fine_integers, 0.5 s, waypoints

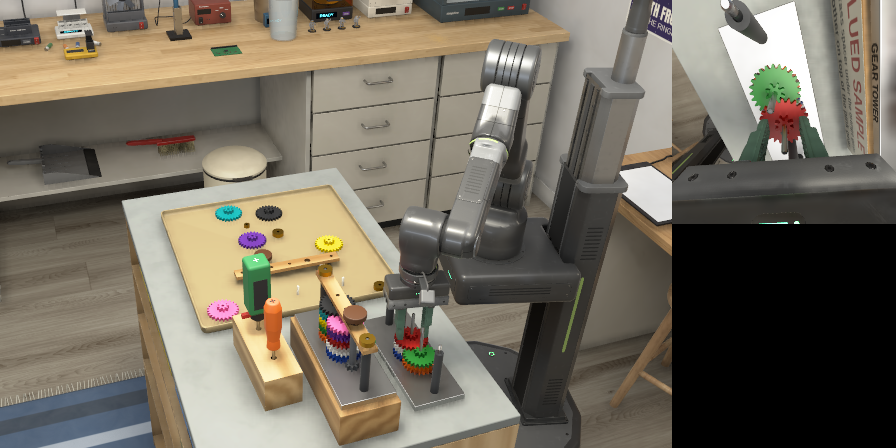R 341 457 70, 0 0 -100, 100 5 0, 36. Base. Camera 657 1629 1084, -12 -83 -55, -99 12 3
34086,45721,7005,-21615,-22747,6,3643,0,0,0

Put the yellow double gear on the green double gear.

34124,45681,11977,-21612,-22743,12,3643,3,7,-1
